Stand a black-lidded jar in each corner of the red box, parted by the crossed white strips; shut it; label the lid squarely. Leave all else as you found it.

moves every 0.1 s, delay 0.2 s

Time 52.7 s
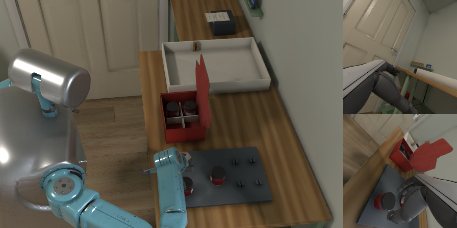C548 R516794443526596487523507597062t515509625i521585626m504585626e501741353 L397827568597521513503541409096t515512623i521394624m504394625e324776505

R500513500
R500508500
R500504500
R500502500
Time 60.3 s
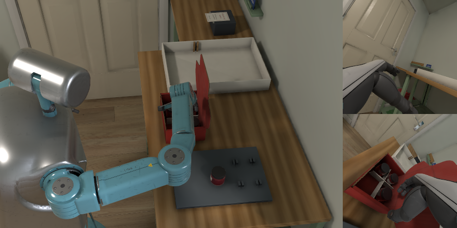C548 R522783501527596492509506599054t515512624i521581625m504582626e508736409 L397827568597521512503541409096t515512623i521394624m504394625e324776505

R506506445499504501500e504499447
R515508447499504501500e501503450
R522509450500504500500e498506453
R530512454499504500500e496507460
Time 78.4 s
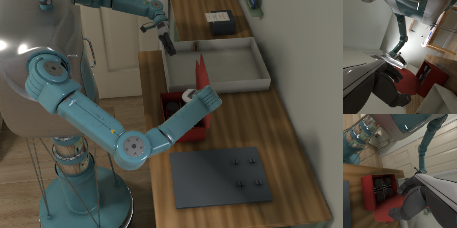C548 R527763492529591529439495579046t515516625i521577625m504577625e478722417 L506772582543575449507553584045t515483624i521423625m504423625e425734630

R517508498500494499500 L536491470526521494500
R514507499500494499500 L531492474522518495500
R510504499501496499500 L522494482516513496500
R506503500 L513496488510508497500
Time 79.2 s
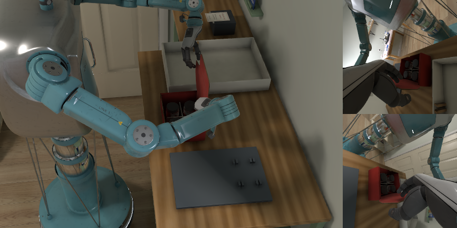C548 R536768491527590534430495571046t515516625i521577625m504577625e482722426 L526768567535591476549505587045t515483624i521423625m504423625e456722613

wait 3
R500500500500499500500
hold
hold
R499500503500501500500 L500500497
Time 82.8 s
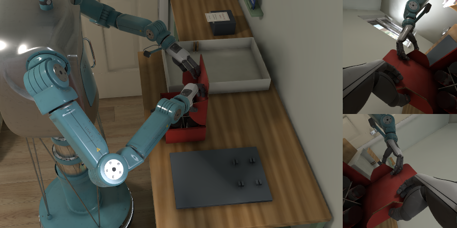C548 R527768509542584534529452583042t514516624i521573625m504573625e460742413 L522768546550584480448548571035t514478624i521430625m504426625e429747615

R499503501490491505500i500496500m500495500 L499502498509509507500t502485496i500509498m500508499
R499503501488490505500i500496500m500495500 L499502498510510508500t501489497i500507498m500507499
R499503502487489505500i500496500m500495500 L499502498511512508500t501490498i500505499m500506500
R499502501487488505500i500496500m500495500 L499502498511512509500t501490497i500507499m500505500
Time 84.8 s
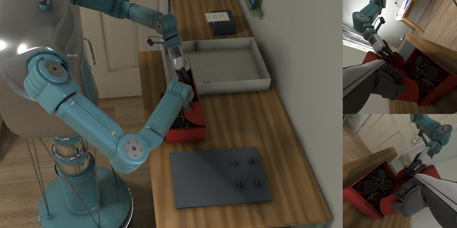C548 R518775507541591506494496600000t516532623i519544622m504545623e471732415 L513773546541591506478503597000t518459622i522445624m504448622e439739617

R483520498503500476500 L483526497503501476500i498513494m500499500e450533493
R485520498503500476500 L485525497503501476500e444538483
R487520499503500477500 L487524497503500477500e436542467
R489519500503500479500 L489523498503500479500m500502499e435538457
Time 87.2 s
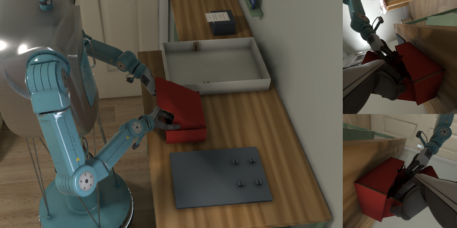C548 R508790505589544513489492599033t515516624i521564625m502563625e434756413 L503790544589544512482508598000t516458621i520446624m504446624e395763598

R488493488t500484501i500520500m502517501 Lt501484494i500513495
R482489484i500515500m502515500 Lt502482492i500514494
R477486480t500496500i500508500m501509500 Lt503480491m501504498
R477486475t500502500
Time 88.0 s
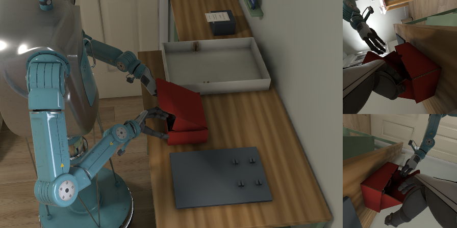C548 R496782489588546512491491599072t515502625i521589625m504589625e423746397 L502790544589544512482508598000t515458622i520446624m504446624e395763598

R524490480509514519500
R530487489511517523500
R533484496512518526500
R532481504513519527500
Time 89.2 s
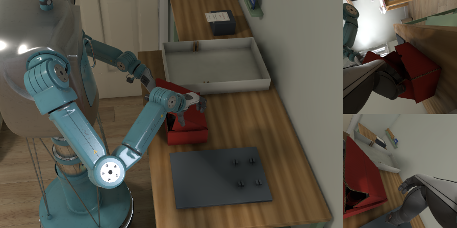C548 R522767496503599512579490561070t515504625i521589625m504589625e461745417 L502790544589544512482508598000t515458622i520446624m504446624e395763598

R514508529512519527500
R513513528513519527500
R513517527513520527500 Lt504480491m500503499
R513521525513520527500
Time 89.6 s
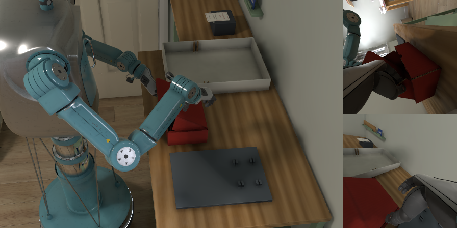C548 R526770508474592530591512540070t515504625i521589625m504589625e468746434 L502790544589544512482508598000t515458622i520446624m504446624e395763598

R513523523512519526500
R512525521512519526500
R511527520512519526500
R508527516511517523500
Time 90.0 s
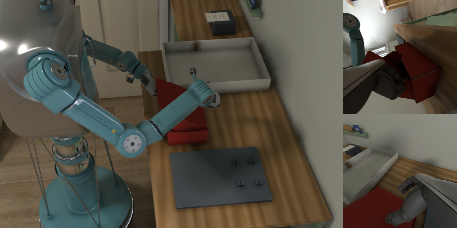C548 R530778519453570554588543520070t515504625i521589625m504589625e471746448 L502790544589544512482508598000t515458622i520446624m504445624e395763598

R505525512509514518500
R500522507506510512500
R496518503503506507500
R493514500501503503500
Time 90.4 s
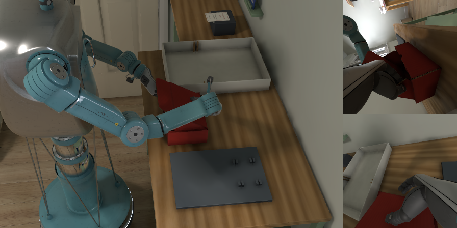C548 R532787525449548572576564511070t515504625i521589625m504589625e471746456 L502790544589544512482508598000t515458622i520446624m504445624e395763598

R492510499
R493507499
R494506499
R496505500
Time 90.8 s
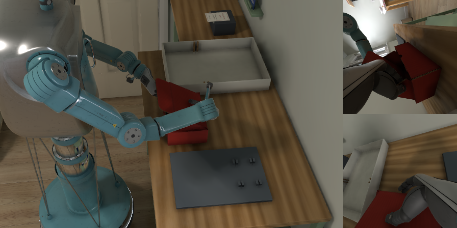C548 R530791525451546574575566509072t515504625i521589625m506592625e469748456 L502791544589544512482508598000t516458622i520446624m504445624e395763598

Rm498496500
hold
Rm497495500
hold
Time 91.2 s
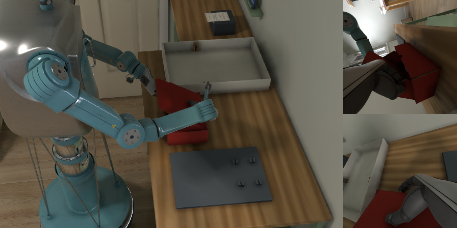C548 R529792525451546574575565509072t515504625i521589625m506592625e468749455 L502791544589544512482508598000t516458622i520446624m504445624e395763598

Rm497494501 Lt502489496i500507497m500502499
Lt500501500i500501500m500501500
Rm497493501 Li500499500m500499500
Rm497493500 Lt500501500i500498500m500498500
Rm498493500 Lt500501500i500497500m500497500
Lt500502500i500497500m500497500
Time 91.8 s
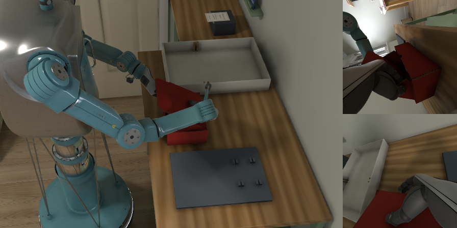C548 R529792525451546574575565509070t515504625i521589625m503588626e468749455 L503791544589544512482508598002t515461623i520444624m504444624e395763598

Lm500497500
Lt501501499
L498499500
Rm500497499 L495497501
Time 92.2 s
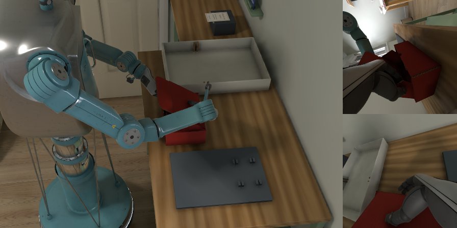C548 R529792525451546574575566509070t516504625i521589625m503588626e468749456 L503791544589544512482508598007t515464623i520442624m504441624e395763598

Rt499501499m500498499 L488494501e486499497
Rm500499499 L481489501e476499492
L474486505e468497493
Rt499501500m500499500 L472484511t500502501i500499500m500498500e465494498
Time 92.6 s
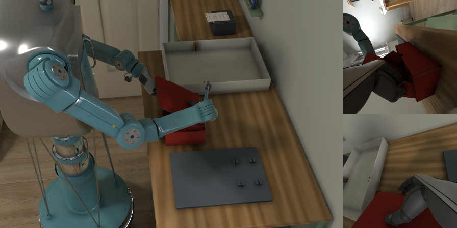C548 R529792525450546574574566509069t516504624i521589625m503587625e468748456 L498788544589544512482508598007t516464622i520442624m504440624e390763597

Rm501500500 L474487520500500501500t499503502i501497501m500498501e468489507
L479492529500500502500t499504502m500498501e475485517
Rm500500501 L481499531499500506500i501498501e482483524
Rm500500501 L480507526497501511500e489483527
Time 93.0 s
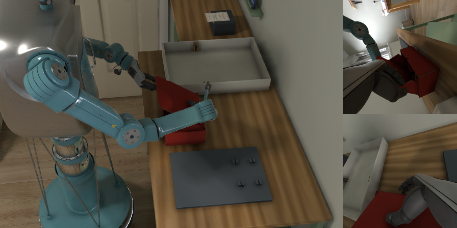C548 R529792525450546574574566509069t516505624i521589625m504588625e468748456 L487783552588545512483508598013t515467624i521439625m504439625e377759599

R499501499500500499500t498501501m500500501 L477514514495502519500i500499500e496486522
R499502497500500496500 L473519500494503527500t500501500i500499500e503493513
R499503495501499491500t497501500m500501500 L471520487492504532500
R499505493501499486500 L473518476491504535500
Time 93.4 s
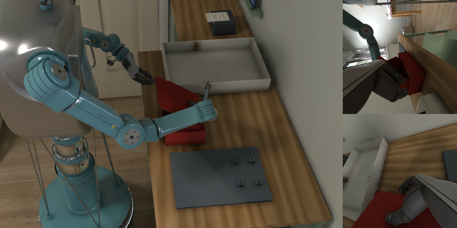C548 R529792525451547574576565509069t517505625i521589625m504588626e468749455 L477789558574567506483510598015t515468624i521438625m504438625e375753608

R498505494502500483500t495501500e482514481 L479512468491504535500
R496506495502500482500e482513478 L485505461492504536500e544519487
R495505497502499484500t494501500e485510481 L494497458492504536500e557519484
R496504499501499488500 L503489458491505536500
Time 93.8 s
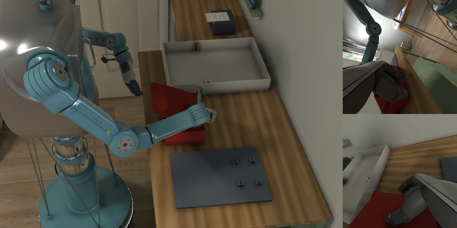C548 R528794523462554575588547511070t518504625i521589625m504589626e462754448 L466795545534594492483515597016t515469624i521438625m504438625e386759605

R498503500501500492500t493501499 L513483460491505535500
L520480465492504535500
Rt493500499 L524480472493503532500
L523484481494503527500
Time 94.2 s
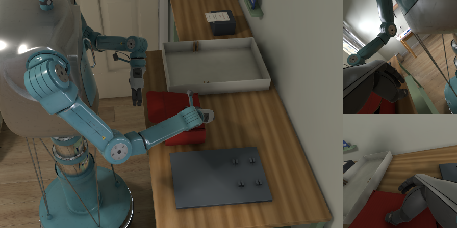C548 R528795523468557576592537512069t516505624i521589625m504589626e458756445 L469789528484597479480517597016t515469624i521438625m504438625e414764593

L518490489495502519500e538490488
L512496495497500512500e524491499
L506499499499500506500e512494502
Lm500499500e504497501
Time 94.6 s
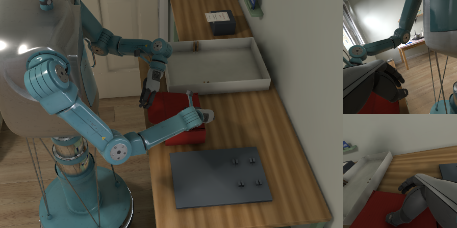C548 R528795523468557576592537512070t515505624i521589625m504589626e458756445 L475784522455585473478518596016t515469624i521438625m504438625e431760587

hold
L501501500500499500500
hold
Rt495500500
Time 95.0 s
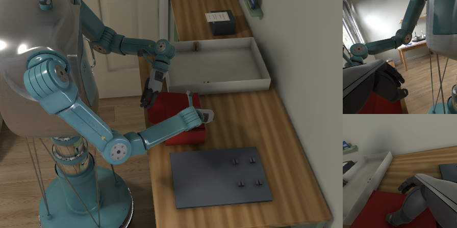C548 R528795523468557576592537512070t515505624i521589625m504589626e458756445 L476784522454585473478518596016t515469624i521438625m504438625e432760588

L500501500
L498502499
L496506499500500499500
R500501499500500501500t496500500 L495512498
R499500498499500505500 L495518499500500499500
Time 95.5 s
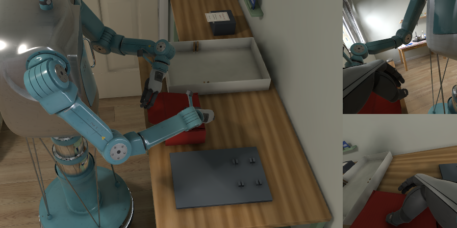C548 R528795523468557576592537512070t514504625i521589625m504589626e458756445 L475785522454585473477518596016t515469624i521438625m504438625e431760588

R499498498499500509500 L497523499500500498500m499500500
R500495499499500513500t500500499 L499526500501500497500
R501495500498500516500t503500500 L500526500501500495500
R503495500498500517500t504500500 L501525500501500492500m500500501
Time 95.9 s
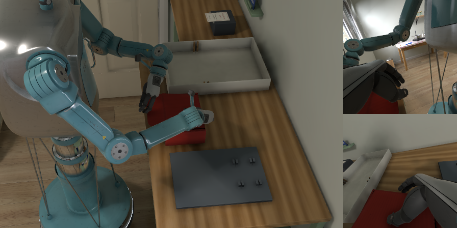C548 R527795522463555575589545511070t511504624i521589625m504589626e461754446 L473792522456586473478518596016t515469624i521438625m504438625e428761587

R504496500498499516500 L502524501501500488500
R503497500499499513500m500497499 L504522501502500485500
R502498501499500509500m499496499 L505520501503500484500
Rm499495499 L505516501502500485500
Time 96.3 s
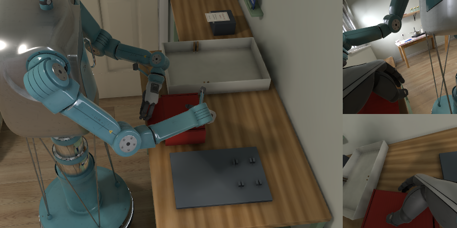C548 R528793522451547573576564510071t515504624i521589625m505593626e468748451 L474802522468591475481520596016t515469624i521438625m504437626e424763588

R500499500m499494500 L504511501502500487500
Rm500493500 L505504501502499487500
Rm500492500 L508498501502499487500
L511492501502500487500m499500499
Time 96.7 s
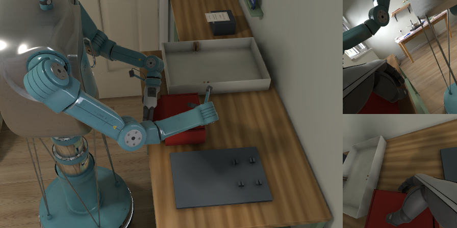C548 R528792522449545573572568509072t515505624i521589625m504593625e470747452 L477808522489597478485521597016t515469624i521438625m504437626e420764589

Rm499491500 L514487502501500487500m499500499
Rm499490500 L514483502501499489500
Rm499489500 L513481502500499493500
L513480501500499496500
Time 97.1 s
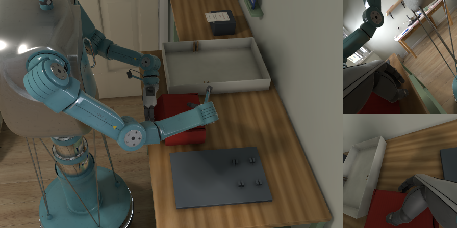C548 R528792522449545573572568509072t515505624i521589625m504593625e470747452 L481805523504598480489521597016t515469624i521438625m504437625e418764591

Rm499489499 L512480501500499497500
Rm500489499 L512482501500500497500
L512484502500500497500
L512487501500499497500
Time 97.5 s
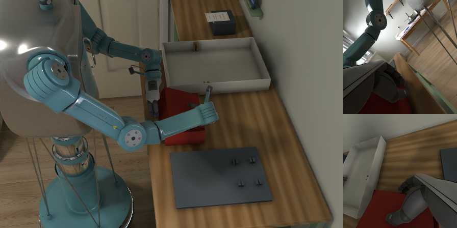C548 R528792522449545573573568509070t515505624i521589625m504590625e470747452 L486798523510598480490521597016t515469624i521438625m504438625e421763591

L511490501500499497500
L509493501500500497500
L506495501500500498500
L504497500
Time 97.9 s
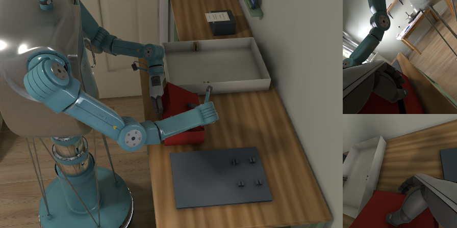C548 R528792522449545573573568509069t515505624i521589625m504589625e470747452 L491793524515597481491521597016t515469624i521438625m504437625e424762592

L502498500
hold
Rm500493499 Lm500501500
hold
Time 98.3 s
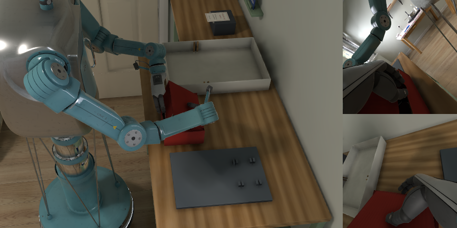C548 R528792522449545573572568509069t515504624i521589625m504588625e470747452 L492793524516597481491521597016t515469624i521438625m504438625e425761592

R498501500500500499500m499494499
R497501500500500498500
R496502500500500495500
R495503500501500492500t499500500m500496500
R494504499501501489500t498500500 L500500500m500499500
R493505500501501488500m500498500 L500500500500500499500
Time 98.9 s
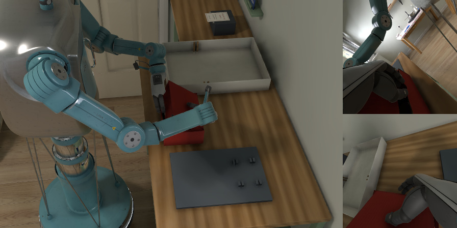C548 R528792522451547574576565509069t517504624i521589625m504586625e467749450 L492793524516597481491521597015t515469624i521438625m504438625e425761592

R493506500500500487500t495501500m500499500 L500500500
R494506500501500487500m500501500 L500500501500500498500
R494506500501500487500t495501500m500502500 L499500501
R494506500501500487500t494500500m500503500 L499500500m500500501
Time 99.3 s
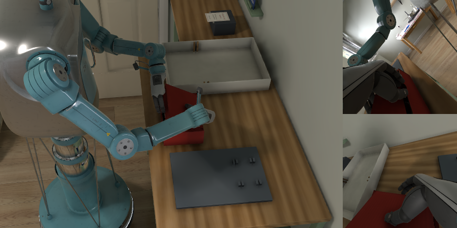C548 R527793522460553575586550510068t518504624i521589625m504585625e461754446 L492793524517597481492521597016t515469624i521438625m504438625e424762592

R495506500501500487500 L497498500500500501500
R495507500501500487500t493500500m500502501 L493494499500500503500
R495508500500500487500 L488490500500500505500
R495508500501500487500t492500499m500501500 L483486502499500506500
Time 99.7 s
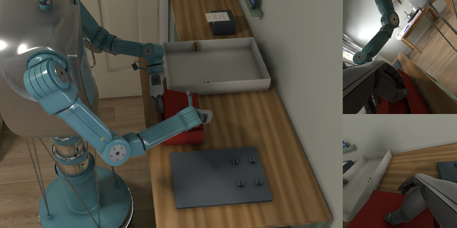C548 R526794521469557576592537511069t518505625i521589625m504588625e455758443 L490793524516597481492520598016t515469624i521438625m505437626e423762592

R496505500501500487500t494499499 L479483505499500507500m500500499
R497505499501500489500 L478479508499500507500e493500507
R498504499500500492500 L481481509500500507500
R499503499500500495500 L486486507500500505500
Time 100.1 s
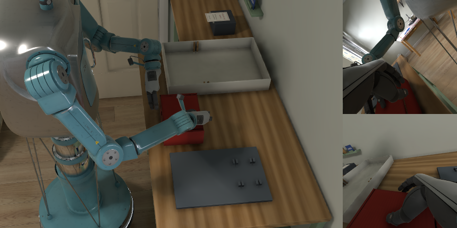C548 R525796522478560577597521511069t514505624i521589625m504589625e450760442 L483786525509598480490521597016t515469624i521438625m504438626e421762595

L492492504500500503500
R498504500t495500500
hold
hold
